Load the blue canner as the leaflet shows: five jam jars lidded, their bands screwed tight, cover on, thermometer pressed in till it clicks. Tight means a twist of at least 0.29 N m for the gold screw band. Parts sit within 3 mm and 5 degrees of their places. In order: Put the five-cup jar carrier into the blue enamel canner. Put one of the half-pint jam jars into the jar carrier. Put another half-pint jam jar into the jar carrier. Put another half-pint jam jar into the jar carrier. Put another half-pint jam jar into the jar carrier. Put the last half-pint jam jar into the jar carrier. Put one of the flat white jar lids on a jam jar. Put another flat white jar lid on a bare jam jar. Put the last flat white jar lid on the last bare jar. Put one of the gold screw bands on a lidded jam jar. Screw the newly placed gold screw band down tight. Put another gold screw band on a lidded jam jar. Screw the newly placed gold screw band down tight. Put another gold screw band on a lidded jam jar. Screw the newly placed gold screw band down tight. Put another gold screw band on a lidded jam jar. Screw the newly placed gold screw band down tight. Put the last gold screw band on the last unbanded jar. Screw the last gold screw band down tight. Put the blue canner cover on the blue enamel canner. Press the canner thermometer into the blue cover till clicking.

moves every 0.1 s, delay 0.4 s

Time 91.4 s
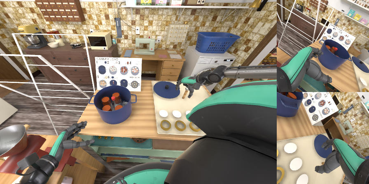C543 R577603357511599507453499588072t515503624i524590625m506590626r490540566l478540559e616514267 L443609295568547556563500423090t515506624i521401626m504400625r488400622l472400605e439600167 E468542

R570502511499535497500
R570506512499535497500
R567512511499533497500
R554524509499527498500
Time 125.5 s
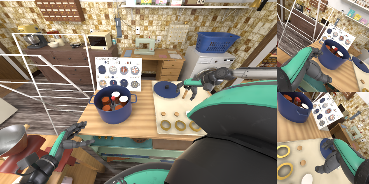C543 R576603349501600502435499576072t515503624i524590625m506590625r490540566l478539559e616514264 L443609295568547556563500423090t515506624i521401626m504400625r488400622l472400605e439600167 E468542

R510561499500499499500
R503554500
R500540500
R499526500
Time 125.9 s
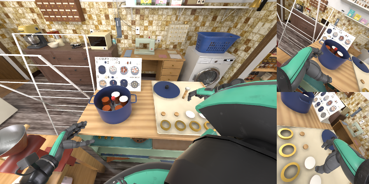C543 R595616345499600500435499576072t515503624i524590625m506590625r490540566l478539559e619527257 L443609295568547556563500423090t515506624i521401626m504400625r488400622l472400605e438600167 E468542

R499512500
hold
hold
hold
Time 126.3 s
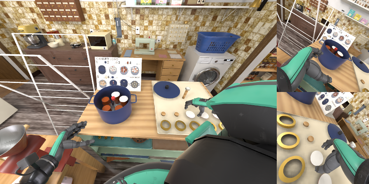C543 R597638345499600500434500575072t515503624i524590625m506590625r490540566l478539559e620538263 L443609295568547556563500423090t515506624i521401626m504400625r488400622l472400605e439600166 E468542

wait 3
R501505500
R501510501
R501512502
R500510502
